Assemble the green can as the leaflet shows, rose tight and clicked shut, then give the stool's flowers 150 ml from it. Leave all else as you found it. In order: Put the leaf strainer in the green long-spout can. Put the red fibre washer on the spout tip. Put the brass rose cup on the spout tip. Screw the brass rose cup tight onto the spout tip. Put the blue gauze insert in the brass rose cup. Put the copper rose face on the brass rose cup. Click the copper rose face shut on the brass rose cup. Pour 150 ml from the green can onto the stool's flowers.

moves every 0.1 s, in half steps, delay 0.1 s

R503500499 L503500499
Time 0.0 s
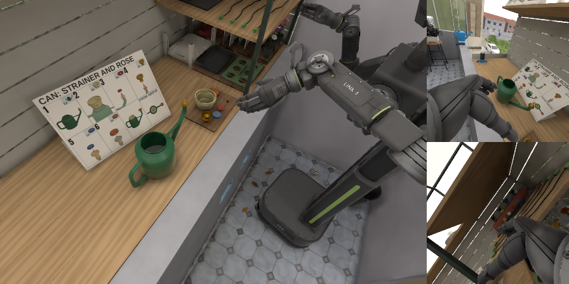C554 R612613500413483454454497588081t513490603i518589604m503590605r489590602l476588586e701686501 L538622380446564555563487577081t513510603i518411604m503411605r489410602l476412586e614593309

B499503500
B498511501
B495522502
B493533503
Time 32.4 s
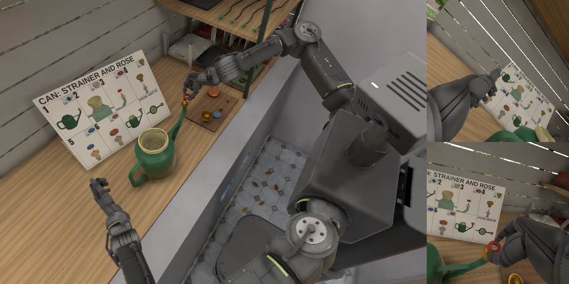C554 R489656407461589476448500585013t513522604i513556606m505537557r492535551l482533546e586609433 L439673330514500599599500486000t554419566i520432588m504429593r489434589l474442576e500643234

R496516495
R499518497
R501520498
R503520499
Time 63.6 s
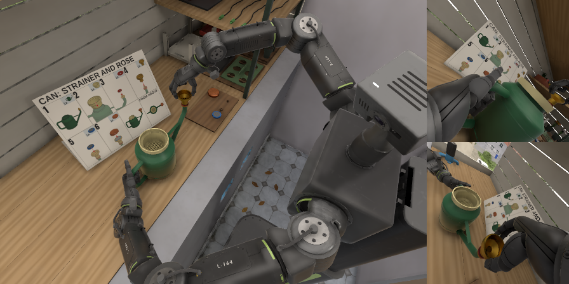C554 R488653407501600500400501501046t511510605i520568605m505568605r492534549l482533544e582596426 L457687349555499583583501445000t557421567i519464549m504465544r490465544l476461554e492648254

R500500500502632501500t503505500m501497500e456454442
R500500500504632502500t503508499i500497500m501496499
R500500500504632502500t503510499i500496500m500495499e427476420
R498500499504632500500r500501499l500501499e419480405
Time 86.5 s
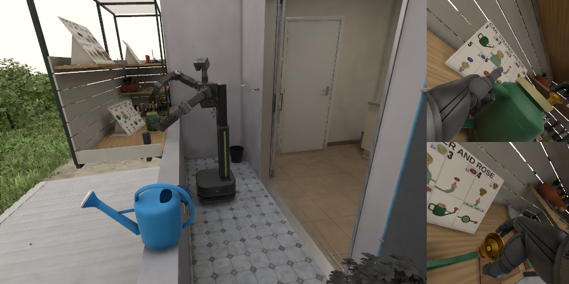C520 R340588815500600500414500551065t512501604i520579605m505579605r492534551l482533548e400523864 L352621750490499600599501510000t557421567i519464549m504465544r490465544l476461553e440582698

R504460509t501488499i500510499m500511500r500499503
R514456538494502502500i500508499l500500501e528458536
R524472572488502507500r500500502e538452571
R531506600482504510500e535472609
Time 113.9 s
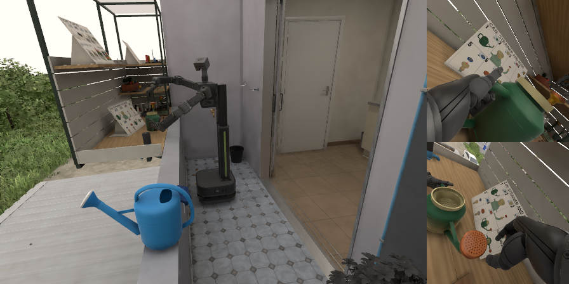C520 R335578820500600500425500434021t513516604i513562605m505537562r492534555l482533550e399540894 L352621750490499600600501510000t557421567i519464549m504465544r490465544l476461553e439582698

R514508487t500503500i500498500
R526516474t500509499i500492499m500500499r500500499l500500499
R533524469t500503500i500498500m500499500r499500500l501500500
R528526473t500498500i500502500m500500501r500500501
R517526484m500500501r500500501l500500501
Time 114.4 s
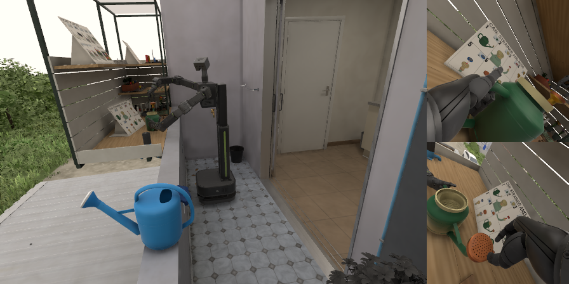C520 R338580816500600500425500434014t513521604i513558605m505536562r491534555l482533550e398540893 L352621750490499600600501510000t557421567i519464549m504465544r490465544l476461553e439582698

R508524492e498500496
R504520498
R503516501
R503518501
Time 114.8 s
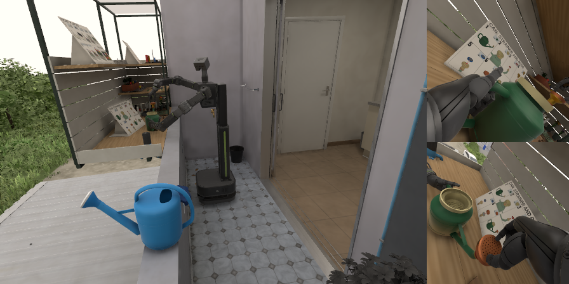C520 R340584815500600500425500434019t512517604i513561605m505537562r492534556l482533550e398540893 L352621750490499600600501510000t557421567i519464549m504465544r490465544l476461553e439581698

R501522502i500500501
R500526500
R500528500
Rt502499501
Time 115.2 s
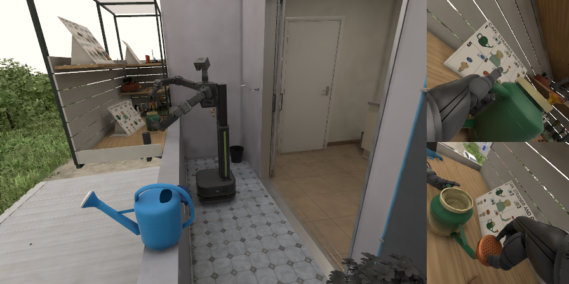C520 R340584815499600499425499434019t511517604i512561605m505537562r492534556l482533550e398540893 L353620750490500600600502510000t557421567i519464549m504465544r490465544l476461553e439581699

hold
R501518497t503500501i501501501
R501508497
R501500497t504500501i501502501
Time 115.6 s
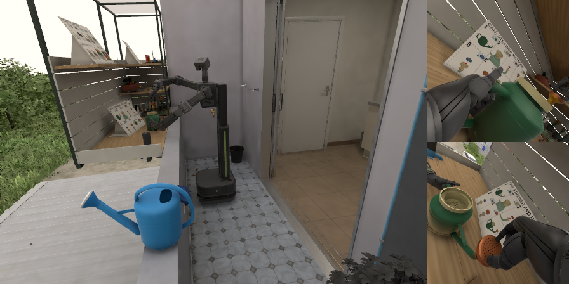C520 R340584815499600499425499434019t511517604i512561605m505536562r492534556l482533550e398540893 L353620750490500600600502510000t557421567i519464549m504465544r490465544l476461553e439581698

R499494498t504497500i501503500
R500492500t504490500i501510500
R501488502t502496500i500504500
Rt499495500i500505500
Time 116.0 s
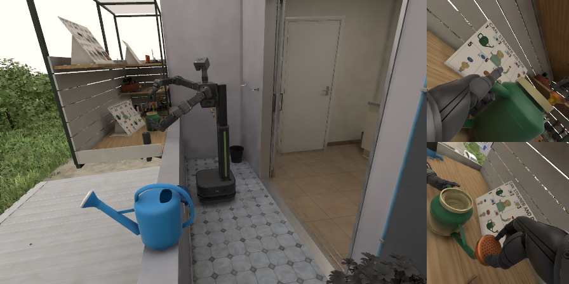C520 R339583815500600500425500434027t515512605i513567606m505537562r492534556l482533550e398540893 L352621750490499600600501510000t557421567i519464549m504465544r490465544l476461553e439582698

Rt497493500i499506500
Rt498488500i500512500
Rt499486500i500513500
Ri500509499
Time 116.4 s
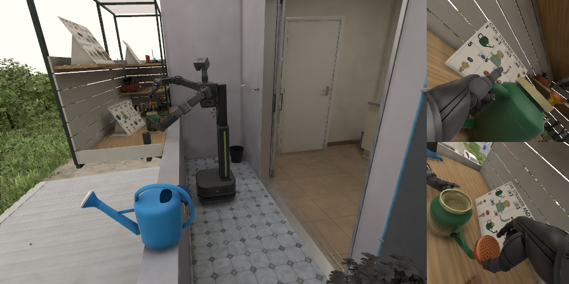C520 R340582815500600500425500434041t513503605i513576606m505537562r492534556l482533550e398539893 L352621750490499600600501510000t557421567i519464549m504465544r490465544l476461553e439582698

hold
hold
hold
hold
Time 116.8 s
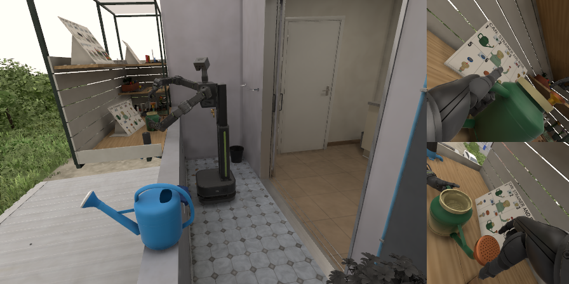C520 R340582815500600500425500434052t513496605i513583605m505537562r492534556l482533550e398539893 L352621750490499600600501510000t557421567i519464549m504465544r490465544l476461553e439582698

R503510501
R502520499
R502528499
R503528501
R503520501
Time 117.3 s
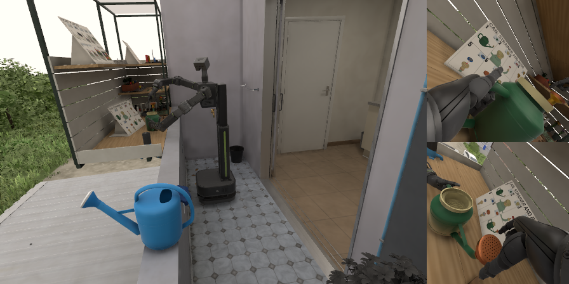C520 R340585815500600500425500434052t513496605i513583605m505537562r492534556l482533550e398541893 L352621750490499600600501510000t557421567i519464549m504465544r490465544l476461553e439582698

hold
hold
Rt500501499i500496500
Rt500507499i500490500
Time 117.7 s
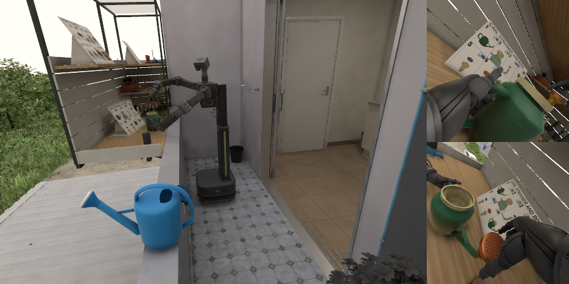C520 R340587815500600500425500434051t513496605i513582605m505537562r492534556l482533550e398542893 L352621750490499600600501510000t557421567i519464549m504465544r490465544l476461553e439582698

Rt500511499i500489500
Rt500510500i500494500
Ri500499500
Ri500495500l501500499
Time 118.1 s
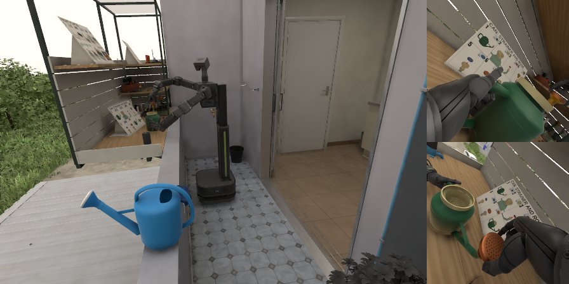C520 R340587815500600500425500434037t513505604i513573605m505537562r492534555l482533550e398542893 L352621750490499600600501510000t557421567i519464549m504465544r490465544l476461553e439582698

Rt500508500i500490500m500500498r500500498l501500498
Rt501512500i501485500m500500497
Rr500500497l501500498
Rt501513499i501486499m500500497l500500498
Rm500500497r500500498
R503496501r500500498l500500498
R503490501m500500497r500500498
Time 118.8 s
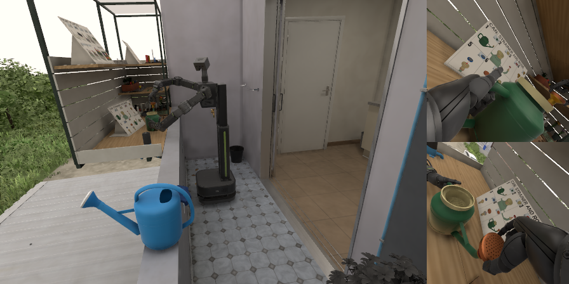C520 R340587815500600500425500434036t513506604i513572605m505537558r492533552l482533547e398542893 L352621750490499600600501510000t557421567i519464549m504465544r490465544l476461553e439582698

hold
Rm500500498r500500498l500501498
Rm500500498r500500498
hold
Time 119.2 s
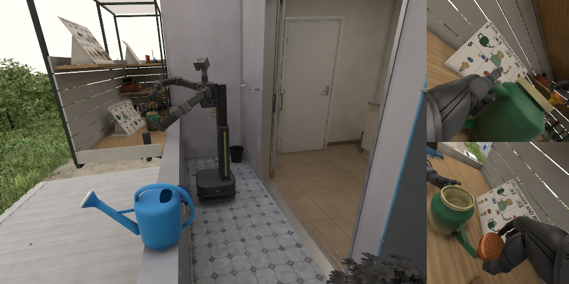C520 R340586814500600500425500434036t513506604i513572605m505537555r492533550l482534545e398541893 L352621750490499600600501510000t557421567i519464549m504465544r490465544l476461553e439582698

hold
Rt500506500i500493500
Rt499500500i500499500m500500501
R502496504t500499500i500501500r500500501
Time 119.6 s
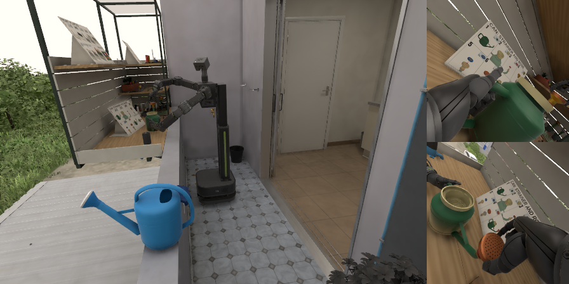C520 R340586814500600500425500434037t513505604i513572605m505537554r492533549l482534544e398541893 L352621750490499600600501510000t557421567i519464549m504465544r490465544l476461553e439581698

Rt500499500i500502500
Rt500498500i500502500
Rt500497500i500503500
Rt500492500i500508500m500500503r500500502l500500501
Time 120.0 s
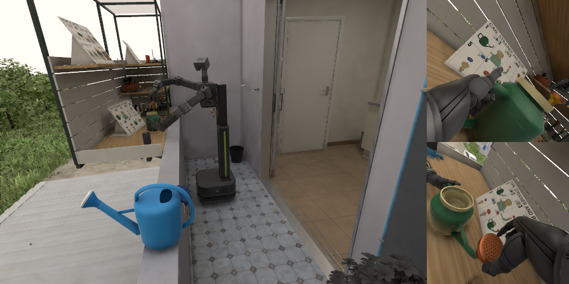C520 R340585815500600500425500434040t513503604i513575605m505537555r492533550l482534544e398541893 L352621750490499600600501510000t557421567i519464549m504465544r490465544l476461553e439582698

Rm500500505
Rm500500505r500501504l500499504
Rt500499500m500500504
R503494501m500500503r500501503l500500503
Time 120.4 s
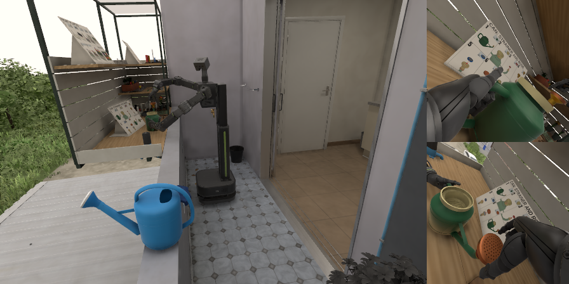C520 R340586815500600500425500434052t513495604i513582605m505537560r492534553l482533547e398541893 L352621750490499600600501510000t557421567i519464549m504465544r490465544l476461553e439582698

R503480501r500500502l500500501
R503468501l500500501
R502462499l500500501e506478493
R509464520494504500500
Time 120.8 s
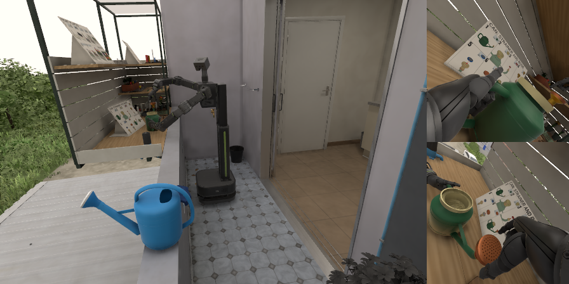C520 R340582815500600500425500434051t513496604i513582605m505536562r492534555l482533549e398539893 L352621750490499600600501510000t557421567i519464549m504465544r490465544l476461553e439582698

R519470555482512503500
R530476592471518503500
R535480609465520504500
R532486593469516504500
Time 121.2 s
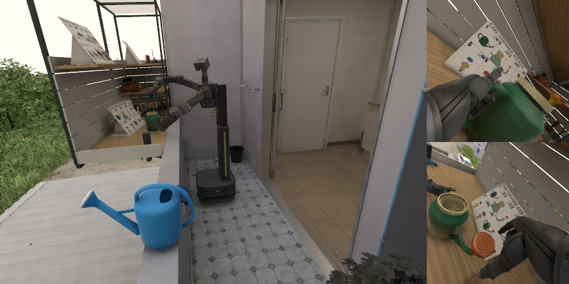C520 R343577824497599489421491440051t513496604i513582605m505537562r492534555l482533549e406541908 L352621750490499600600501510000t557421567i519464549m504465544r490465544l476461553e439582698

R521492554481510501500 Le510514498
Le523530497
Le525538498
Le523536499
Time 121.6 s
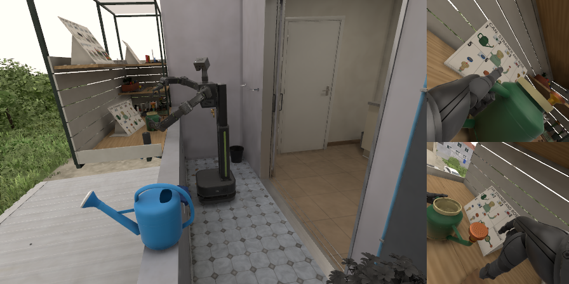C520 R346575833495597478418484446051t513496604i513582605m505537562r492534555l482533549e412543916 L353621750490499600600501510000t557421567i519464549m504465544r490465544l476461553e442586698

R504502505 Le524536501
R511496532490506502500 L502492499503500501500
R524490568477514503500 L501480497506502504500e512522504
R535484598467520505500 L502470495510502509500e505512502
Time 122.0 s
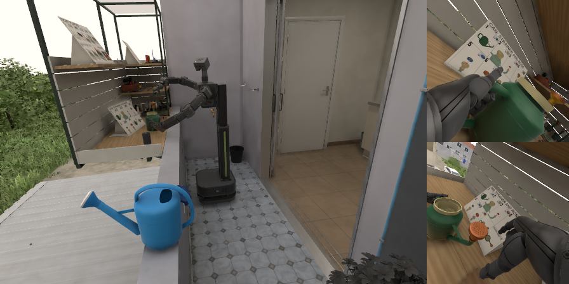C520 R347575835494597476417482448051t513496604i513582605m505537562r492534555l482533549e416545920 L352621750490498600600502510000t557421567i519464549m504465544r490465544l476461553e445592699

R539482609463520505500 L503462497513502510500r500499497
R542482610463520505500 L502452495511494511500
R540484607465520504500 L498440496508486510500l500500498
R531488580474516505500 L494428496505474507500r499498497
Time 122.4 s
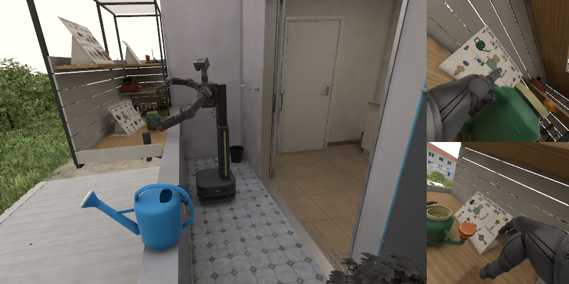C520 R352572853487589457412470464051t513496604i513582605m505537562r492534555l482533549e434554934 L352615749489493599599507511000t554419567i519464550m504465544r490466542l476461552e447591697

L491420499502466504500t499499500
R508498514 L491414499501460502500t498499500l500500498
R503500501499500498500 L491414499500458500500t499500500
L496414500500458500500r500498498
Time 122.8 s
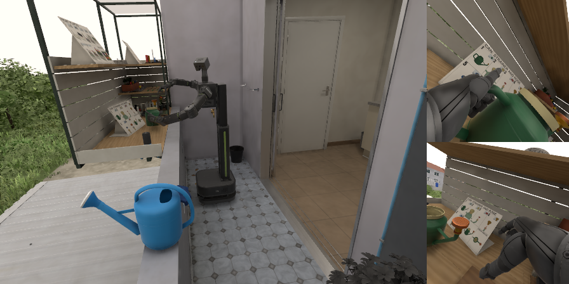C520 R355570861483585450411465471051t513496604i513582605m505537562r492534555l482533549e440557937 L349601749470496595595509531000t553419567i519465549m504465544r490466540l476462551e455591694

L503412501500458500500l500500498
R505500502 L512408497500460500500t498499499
L521404487500458500500t497498499
L526402478500456500500t496498499e502598577
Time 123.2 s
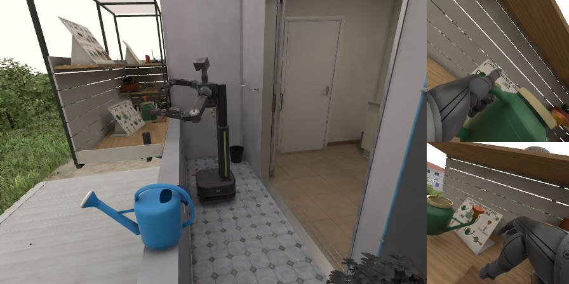C520 R355570861484585449410466471051t513496604i513582605m505537562r492534555l482533549e440557937 L349586748447501585585510552000t552418567i519465549m504465544r490466540l476463550e461607701

L529400477500454500500t496498499
L532398478500456500500
L533398482501456502500t497499499
L532398484501456502500
